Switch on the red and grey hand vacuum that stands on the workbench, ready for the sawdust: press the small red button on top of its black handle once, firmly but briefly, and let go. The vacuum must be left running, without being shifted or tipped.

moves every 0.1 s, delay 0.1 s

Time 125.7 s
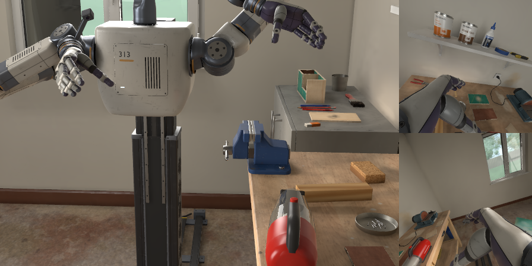C518 R440568559571552453456482412096t515488623i521606624m504606625r487607622l472604602e345589605 L561543572512560421401500485096t515512623i521394624m504394625r487393622l472396602e574510675

hold
Lt507496501i500497499m500499500
Lt537474501i501491496m500491499r500496499
Lt558443487i503475486m500478495r499487495l497496497
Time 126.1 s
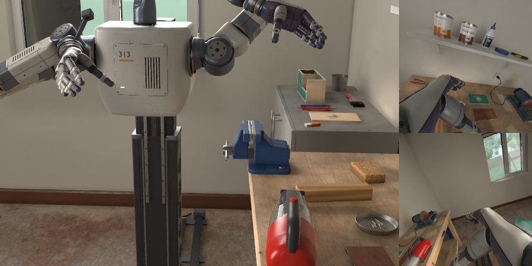C518 R440568559571552453456482412096t515488623i521606624m504606625r487607622l472604602e345589605 L561543572512560421401500485096t516511623i521394624m504394625r487393622l472396602e574510675

Lt550418467i505470479m500461483r497472485l494491493
Lt510412453i505472478m500465479r496469480l490484486
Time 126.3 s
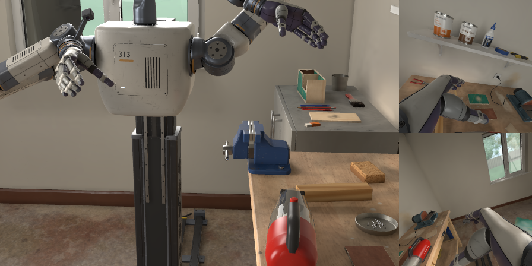C518 R440568559571552453456482412096t515488623i521606624m504606625r487607622l472604602e345589605 L561543572512560421401500485089t552488624i522385620m504383624r487388620l471395602e574510675

Lt485439464i503484485r496479484l491484485
Li501495495m501491491l494492492
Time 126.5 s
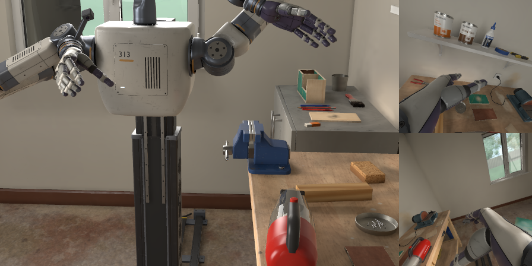C518 R440568559571552453456482412096t515488623i521606624m504606625r487607622l472604602e345589605 L561543572512560421401500485054t580429594i526365606m504356611r485366608l467389598e574510675

Lt489491495i498503503m500498499
Lt495506505i493527521m500520515r500511509l499501501
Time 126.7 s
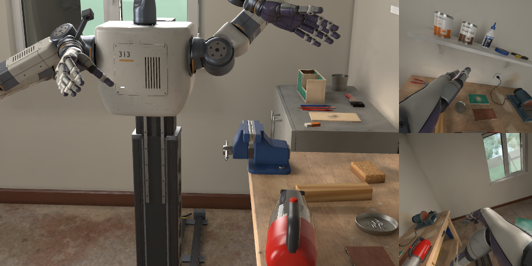C518 R440568559571552453456482412096t515488623i521606624m504606625r487607622l472604602e345589605 L561543572512560421401500485033t563401577i527358599m504348603r483358601l462381590e574510675

Lt492521512i491559528m499575520r503553521l502523512
Lt483535511i493579519m501602485r506591498l510562506
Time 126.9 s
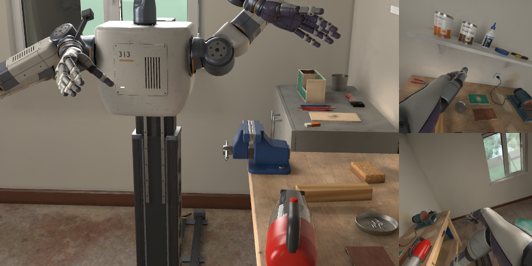C518 R440568559571552453455482412096t515488623i521606624m504606625r487607622l472604602e345589605 L561543572512560421401500485026t559400578i524366607m504352608r482360602l461383592e574510675

Lt471543501i497562506m503580455r507585458l515575477
Lt471537494m502534454r505547450l512551457
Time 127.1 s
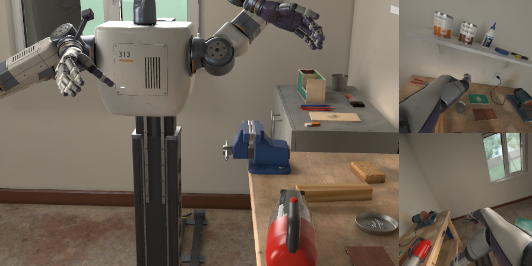C518 R440568559571552453455482412096t515488623i521606624m504606625r487607622l472604602e345589605 L561543572512560421401500485000t550418588i517414629m504422621r486413620l465410605e574510675

Lt482522494i501511498l508518466
Lt491510496i500503499m500501494r500501492
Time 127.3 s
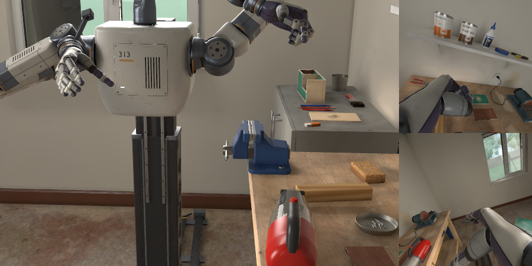C518 R440568559571552453455482412096t515488623i521606624m504606625r487607622l472604602e345589605 L561543572512560421401500485000t531445585i517444627m506455581r490459578l475460576e574510675

Li500503499r500500495l501500495
L499505494501501498500t498502498i500504499l500499496e506502489
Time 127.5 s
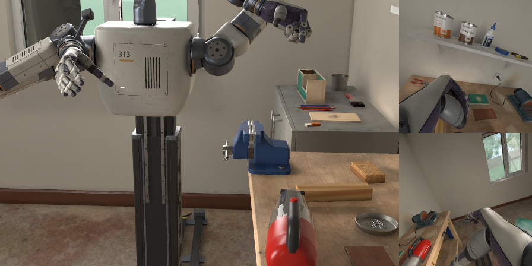C518 R440568559571552453455482412096t515488623i521606624m504606625r487607622l472604602e345589605 L561543572512560421401500485000t523454582i517448626m506456575r490460570l478462564e574510675

L497512484502504495500m500500499e515507472
L496523470503507490500i500501500r500500499e520508453
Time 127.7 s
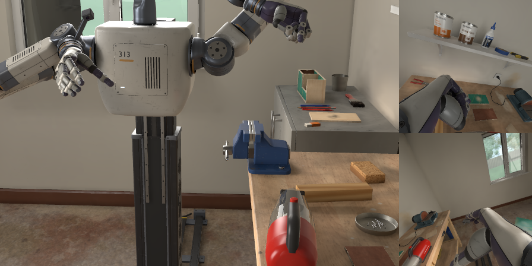C518 R440568559571552453456482412096t515488623i521606624m504606625r487607622l472604602e345589605 L561543572512560421401501486000t522455581i517451625m506456575r490460567l478462561e574510674

L495531459504509486500e510500445
L493536453505510484500e499493440
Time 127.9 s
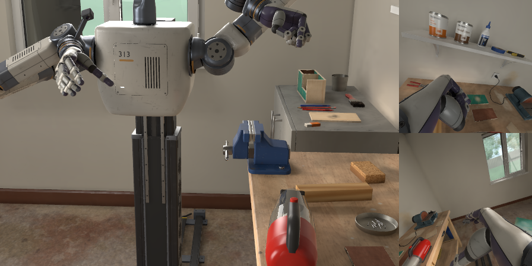C518 R440568559571552453455482412096t515488623i521606624m504606625r487607622l472604602e345589605 L560547567512561422401507490000t521456580i517452625m506456574r490460567l478461560e578512666

L491537452505510483500e497497436
L490537453505511483500e494499436
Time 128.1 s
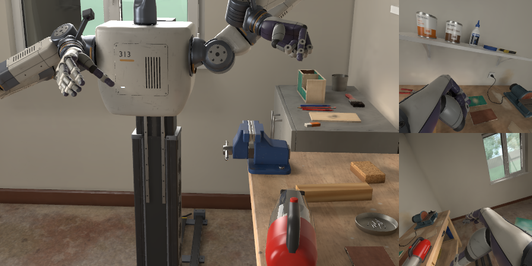C518 R440568559571552453455482412096t515488623i521606624m504606625r487607622l472604602e345589605 L560554558514563423402518496000t521456580i517453624m506456574r490460566l478461560e579511655

L492538452505511483500e490502437
L493538452505511483500e490509439
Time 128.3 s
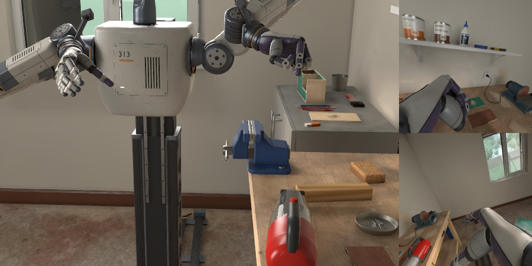C518 R440568559571552453455482412096t515488623i521606624m504606625r487607622l472604602e345589605 L557561549516564425404529504000t521456580i517453624m506456574r490460566l478461560e578511642

L492539452505511483500e487512440
L492539453505511483500e488518443
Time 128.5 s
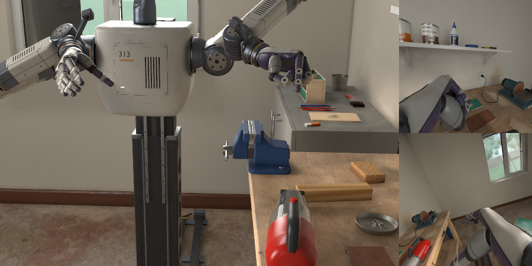C518 R440568559571552453455482412096t515488623i521606624m504606625r487607622l472604602e345589605 L556568540518564426409539512000t521456580i517453624m506456574r490460566l478461560e576511630

L492538454505511483500e486519447
L492540454505511482500e489527449
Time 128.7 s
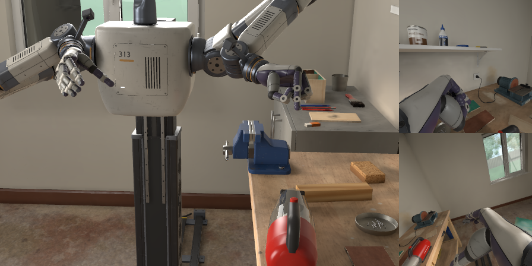C518 R440568559571552453455482412096t515488623i521606624m504606625r487607622l472604602e345589605 L555576531520565427414548519000t521456580i517453624m506456574r490460566l478461560e573514619

L492540454505511483500e486527452
L493538458504511484500e483525458
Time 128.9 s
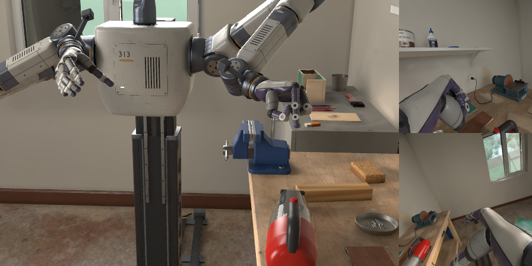C518 R440568559571552453455482412096t515488623i521606624m504606625r487607622l472604602e345589605 L553583522523565428422557527000t521456580i517453624m506456574r490460566l478461560e571519609

L493533463504510486500e487525466
L494526472503507489500e492523476
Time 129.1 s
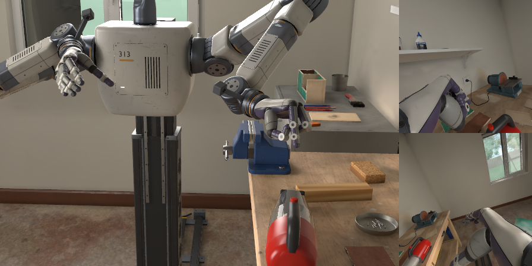C518 R440568559571552453455482412096t515488623i521606624m504606625r487607622l472604602e345589605 L552591514525565428431564534000t521456580i517453624m506456574r490460566l478461560e568524601

L496518480502505492500e494517483
L498510488501503495500
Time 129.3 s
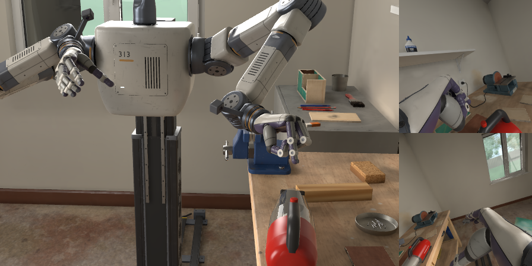C518 R440568558571552453455482412096t515488623i521606624m504606625r487607622l472604602e345589605 L551597508526565429438568539000t521456580i517453624m506456574r490460566l478461560e566529595

L499505494
L500501498500501499500
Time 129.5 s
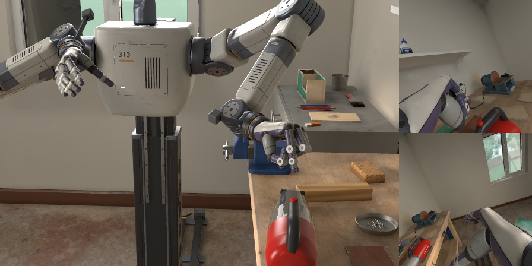C518 R440568559571552453455482412096t515488623i521606624m504606625r487607622l472604602e345589605 L551600505527564429442570541000t521456580i517453624m506456574r490460566l478461560e565531593

L500500499
hold
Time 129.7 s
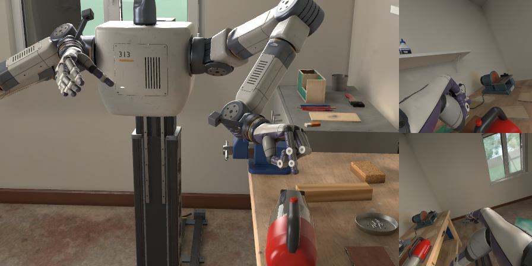C518 R440568559571552453455482412096t515488623i521606624m504606625r487607622l472604602e345589605 L551600504527564428442570541000t521456580i517453624m506456574r490460566l478461560e564531593

hold
L500502500
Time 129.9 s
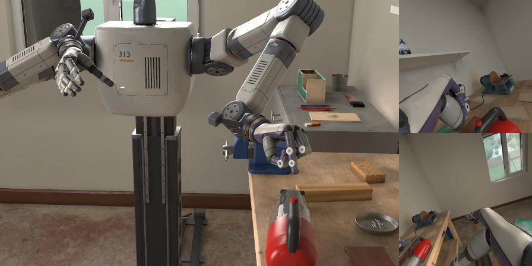C518 R440568559571552453456482412096t515488623i521606624m504606625r487607622l472604602e345589605 L551600504527564428443571542000t521456580i517453624m506456574r490460566l478461560e564531593

L499509497
L499517495
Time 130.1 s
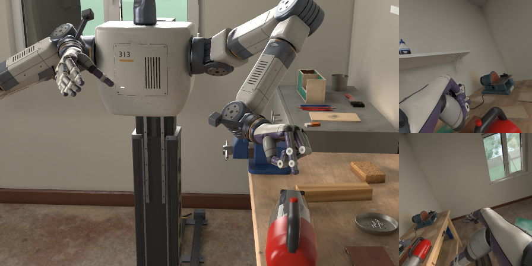C518 R440568559571552453456482412096t515488623i521606624m504606625r487607622l472604602e345589605 L551600504527564428443571542000t521456580i517453624m506456574r490460566l478461560e564531593

L499525494
L500529495
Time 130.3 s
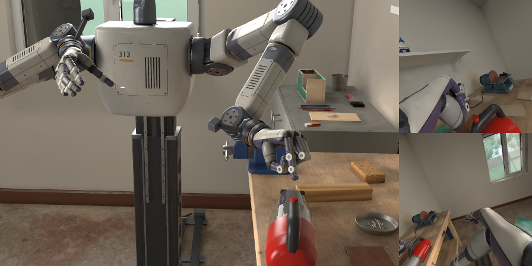C518 R440568559571552453455482412096t515488623i521606624m504606625r487607622l472604602e345589605 L550604503527564428443571542000t521456580i517453624m506456574r490460566l478461560e563533591

L500525497
L500518499e493508491
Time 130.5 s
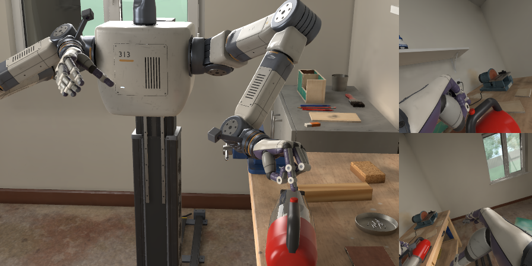C518 R440568559571552453455482412096t515488623i521606624m504606625r487607622l472604602e345589605 L551610502527564428443571542000t521456580i517453624m506456574r490460566l478461560e562536588

L500511501e494504494
L500507501e494502495
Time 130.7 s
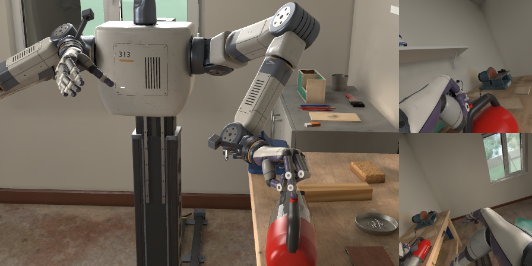C518 R440568559571552453455482412096t515488623i521606624m504606625r487607622l472604602e345589605 L550613502527564428443571542000t521456580i517453624m506456574r490460566l478461560e561538586

L500505500
hold
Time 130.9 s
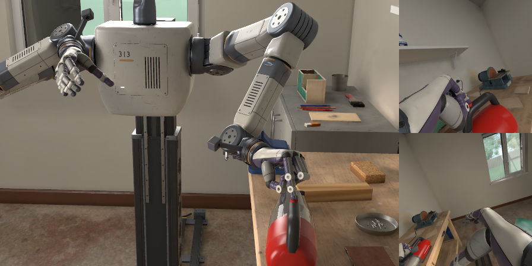C518 R440568559571552453455482412096t515488623i521606624m504606625r487607622l472604602e345589605 L550613502527564428443571541000t521456580i517452625m506456574r490460566l478461560e560539585

L501495500i500501500
L501485500
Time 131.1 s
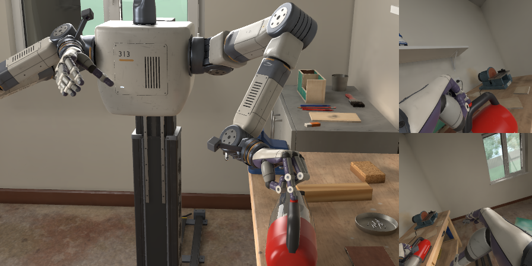C518 R440568559571552453455482412096t515488623i521606624m504606625r487607622l472604602e345589605 L550614502527564428443571541000t521456580i517451625m506456574r490460566l478461560e559539585

L500472501
L498463504
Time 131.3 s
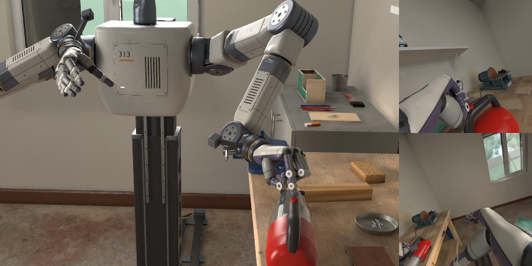C518 R440568559571552453456482412096t515488623i521606624m504606625r487607622l472604602e345589605 L551610502527564428443571542000t521456580i517452624m506456574r490460566l478461560e560537586

L495456511e515478524
L493454518e522483529
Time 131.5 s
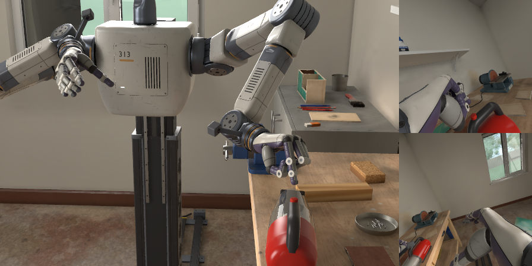C518 R440568559571552453456482412096t515488623i521606624m504606625r487607622l472604602e345589605 L550603503527564428443571542000t521456580i517452624m506456574r490460566l478461560e561532589

L491455526e521482531
L490460531e515480529
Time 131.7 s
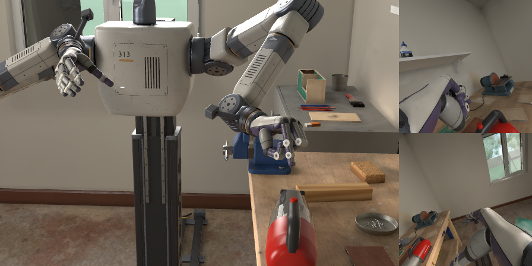C518 R440568559571552453456482412096t515488623i521606624m504606625r487607622l472604602e344589605 L548594507527564428443570542000t521456580i517452624m506456574r490460566l478461560e565529594

L488467533
L488475531
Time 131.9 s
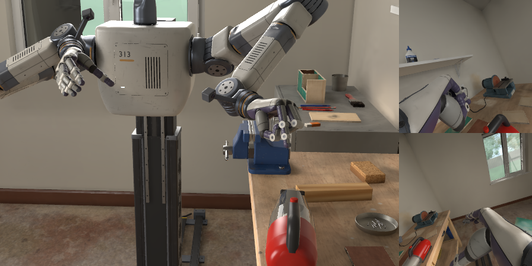C518 R440568559571552453456482412096t515488623i521606624m504606625r487607622l472604602e345589605 L547586513527564428443570542000t521456580i517452624m506456574r490460566l478461560e568525600

L489482526
L493488519
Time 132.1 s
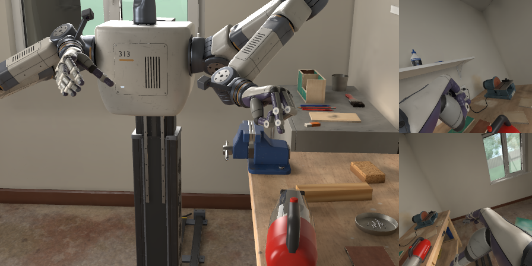C518 R440568559571552453456482412096t515488623i521606624m504606625r487607622l472604602e344589605 L544582519527564428443571542000t521456580i517452624m506456574r490460566l478461560e569522604

L496493511
hold
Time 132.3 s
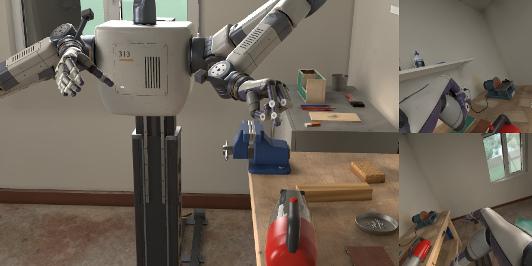C518 R440568559571552453456482412096t515488623i521606624m504606625r487607622l472604602e344589605 L543580523527564428443571542000t521456580i517452624m506456574r490460566l478461560e570520607

hold
hold
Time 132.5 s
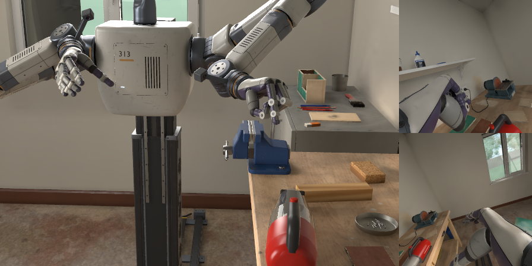C518 R440568559571552453456482412096t515488623i521606624m504606625r487607622l472604602e344589605 L543579523527564428443570542000t521456580i517452624m506456574r490460566l478461560e570519608

hold
hold
